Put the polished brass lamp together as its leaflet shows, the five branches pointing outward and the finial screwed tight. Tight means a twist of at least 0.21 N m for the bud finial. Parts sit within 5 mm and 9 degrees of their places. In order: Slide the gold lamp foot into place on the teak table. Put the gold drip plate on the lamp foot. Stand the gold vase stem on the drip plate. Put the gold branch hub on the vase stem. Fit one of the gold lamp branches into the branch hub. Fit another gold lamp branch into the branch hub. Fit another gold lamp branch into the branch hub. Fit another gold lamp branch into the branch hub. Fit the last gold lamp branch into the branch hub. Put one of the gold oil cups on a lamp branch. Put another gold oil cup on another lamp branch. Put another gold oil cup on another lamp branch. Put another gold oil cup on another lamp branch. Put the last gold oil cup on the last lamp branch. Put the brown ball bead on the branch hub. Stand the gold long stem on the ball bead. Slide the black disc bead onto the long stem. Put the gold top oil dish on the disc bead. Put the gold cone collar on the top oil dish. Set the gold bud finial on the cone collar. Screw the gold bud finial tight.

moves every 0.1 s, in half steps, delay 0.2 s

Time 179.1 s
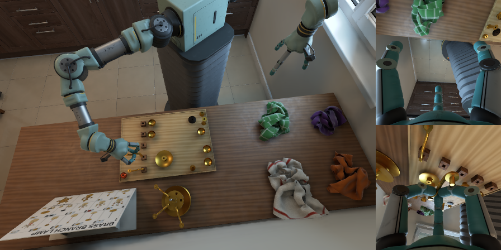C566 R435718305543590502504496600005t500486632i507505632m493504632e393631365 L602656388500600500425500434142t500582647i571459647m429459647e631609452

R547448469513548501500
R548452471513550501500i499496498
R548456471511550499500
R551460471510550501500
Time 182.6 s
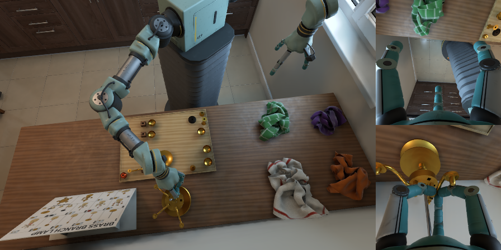C566 R487709264532590470591462483004t500486632i507504632m493504632e423648336 L602656388500600500425500434142t500582647i571459647m429459647e631609452

R500498503499508504500
R502502504497512506500
R504504504497514506500
R503506503496514504500
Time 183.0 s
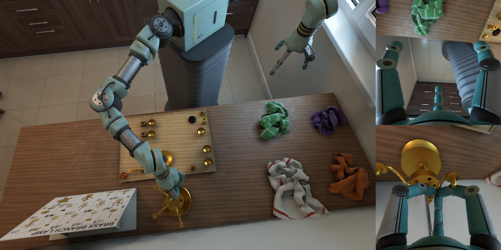C566 R487709264529590469591464481004t500487631i508504632m493504632e423648336 L602656388500600500425500434142t500582647i571459647m429459647e631609452

R502508504496512504500
R499508504
R499508504
hold
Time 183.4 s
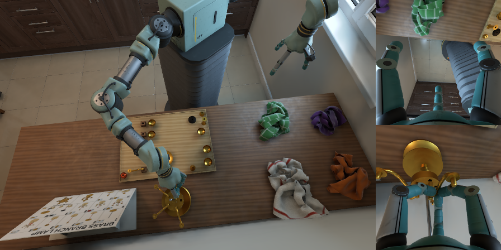C566 R487711264525590465591466475004t500487631i508504632m493504632e424649336 L602656388500600500425500434142t500582647i571459647m429459647e631609452

hold
hold
hold
R500496503492498490500
R500498503488498484500
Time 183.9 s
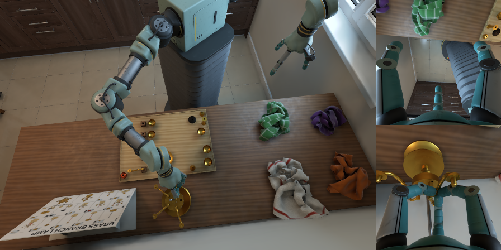C566 R487712264524590465590466475004t500487631i508504632m493504632e424649336 L602656388500600500425500434142t500582647i571459647m429459647e631609452

R500500503488498484500
R500500503
R500500503496500496500
hold
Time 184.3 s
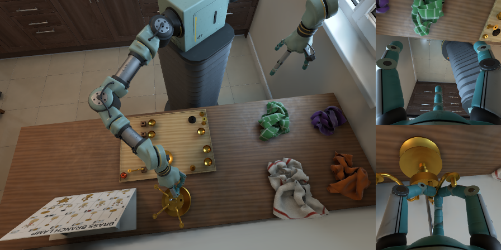C566 R487713264531586460588458478004t500487631i508504632m493504632e421649338 L602656388500600500425500434142t500582647i571459647m429459647e631609452

R500500503
R499498504
R496498504
R496498504
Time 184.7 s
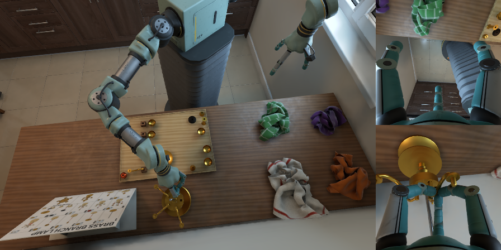C566 R487713264532586459588457478004t500487631i508504632m493504632e420649338 L603656388500600500425500434142t500582647i571459647m429459647e631609452

R497498503
R499500501
hold
R500500503
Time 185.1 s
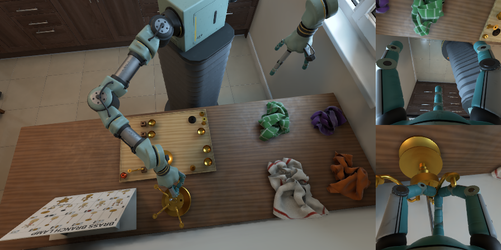C566 R487714264532586459588457478005t500487631i508504632m493504632e420649339 L602656388500600500425500434142t500582647i571459647m429459647e631609452

hold
hold
hold
R500498503497500503500
R503498503496500504500
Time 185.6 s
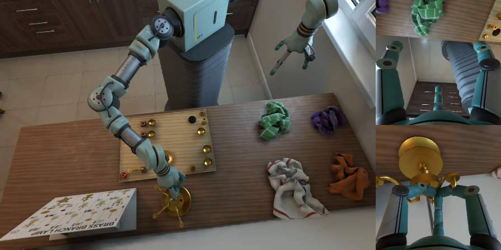C566 R487714264532586459588457478005t500487631i508504632m493504632e420649338 L602656388500600500425500434142t500582647i571459647m429459647e631609452

R504500504493500510500t500504498m501496498
R506502505491500516500
R507504507490500520500
R507504507490500520500
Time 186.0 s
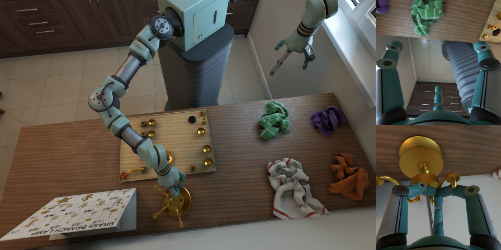C566 R487715264529586458589460479005t500487631i508504632m493504632e421650338 L602656388500600500425500434142t500582647i571459647m429459647e631609452

R506504505490500518500
R504504504492500515500
R504506504
R502510504
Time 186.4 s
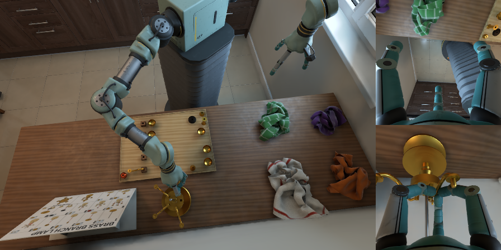C566 R488716264520586453593468481005t500486631i508504632m493504632e423651337 L603656388500600500425500434142t500582647i571459647m429459647e631609452

R500512503
R500514503
hold
hold
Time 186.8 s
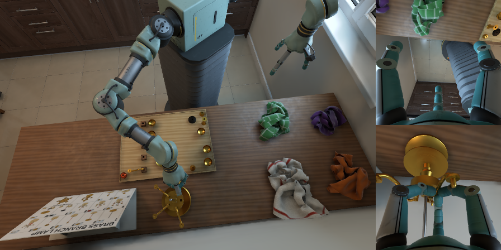C566 R488718264517586452594471481005t500486631i508504632m493504632e424652336 L602656388500600500425500434142t500582647i571459647m429459647e631609452

hold
R494498503499492501500
R490498505500484503500
R483498506500470503500
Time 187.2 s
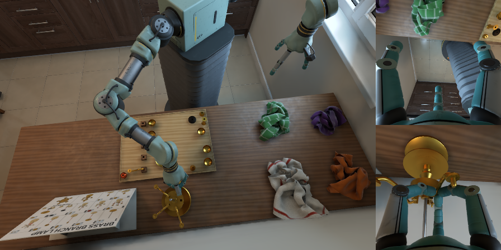C566 R488719264517586452594471482004t500486631i508504631m493504632e424652336 L602656388500600500425500434142t500582647i571459647m429459647e631609452

R479498505500462506500
R473498506500456506500
R472498504500452506500
R472498501500450506500
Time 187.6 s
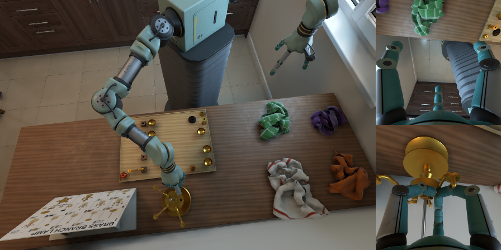C566 R486719265523586455596473497004t500487631i508504631m493504632e421650338 L603656388500600500425500434142t500582647i571459647m429459647e631609452

R473498500499450507500
R474498498497450506500
R474498498497452506500
R474498496497452506500
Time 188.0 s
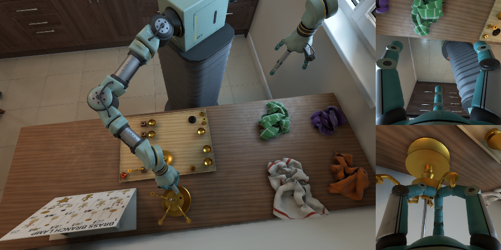C566 R482719265531587462594476523004t500487631i508504631m493505631e419649339 L602656388500600500425500434142t500582647i571459647m429459647e631609452

R474498493497452506500
R475498491497450506500
R477498490497450506500
R478498488496450504500
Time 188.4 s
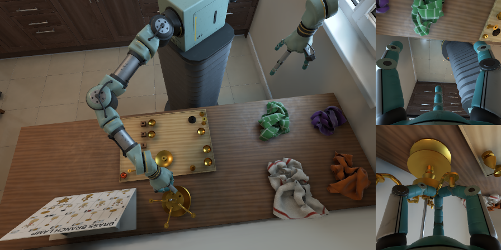C566 R478719265537588471586480547005t500486631i508504631m493505631e419649339 L602656388500600500425500434142t500582647i571459647m429459647e631609452

R481498488496450504500
R481498488496452504500
R482498487494452503500
R487498488494458503500
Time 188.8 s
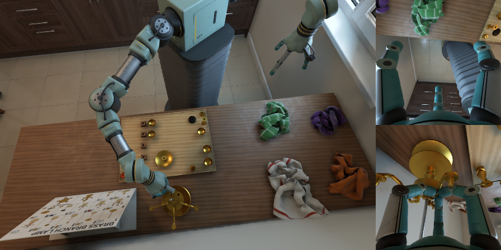C566 R475719263542589480570483569005t500486631i508504631m493505631e423651337 L602656388500600500425500434142t500582647i571459647m429459647e631609452

R490498491496468502500
R494498495497480503500
R499498499499490501500
hold
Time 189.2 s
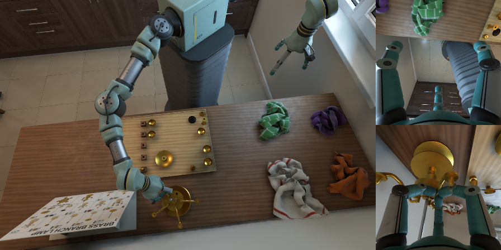C566 R473719261544589488553485583005t500486632i508504631m493505631e427652335 L602656388500600500425500434142t500582647i571459647m429459647e631609452

hold
hold
Rt500504498i499498499m500497499
Rt500501500i500499500m500499500
Rt500499500i501500500m499500500
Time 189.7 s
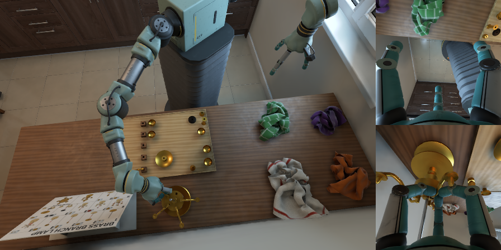C566 R472719260544589489551486585006t500486632i508505631m493505631e428652334 L602656388500600500425500434142t500582647i571459647m429459647e631609452

Rt500498500i502501500m498501500
Rt500497500i503502500m497502500
Rt500496500i505502500m496502500
Rt500488501i514508501m486507501
Rt500492501i512506501m488506501
Rt500495500i508505501
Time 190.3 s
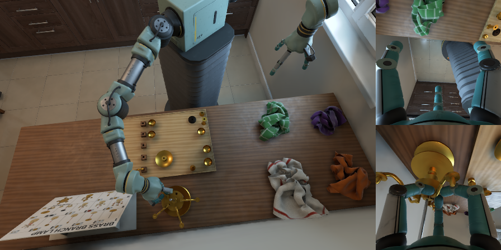C566 R473719260544589489551486585018t500479632i514508631m487508631e428652334 L602656388500600500425500434142t500582647i571459647m429459647e631609452

hold
hold
hold
hold
hold
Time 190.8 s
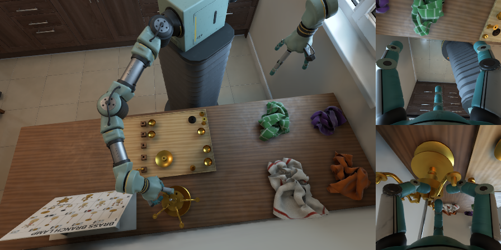C566 R473719260544589489551486585034t500474632i522513632m479513632e428652334 L602656388500600500425500434142t500582647i571459647m429459647e631609452

R500494503
R500484503
R499474504
R496460507
R489450512
R476442524499494501500
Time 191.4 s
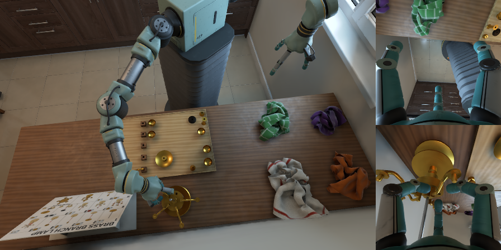C566 R472716260544589489551486585034t500474632i522513632m479513632e427651335 L602656388500600500425500434142t500582647i571459647m429459647e631609452

R458440537497488500500
R432450557496476502500
R412464574493466502500
R397482584492458503500
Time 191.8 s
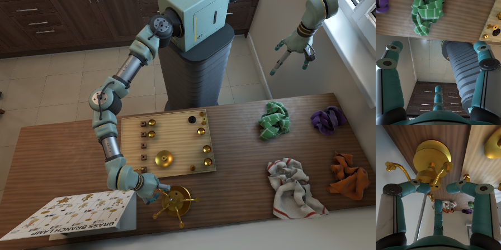C566 R467708265544589490546488588034t500474632i522513632m479513632e420646338 L603656388500600500425500434142t500582647i571459647m429459647e631609452

R393494589492454503500
R395514586492452503500
R402532581490450502500
R412558574490450502500
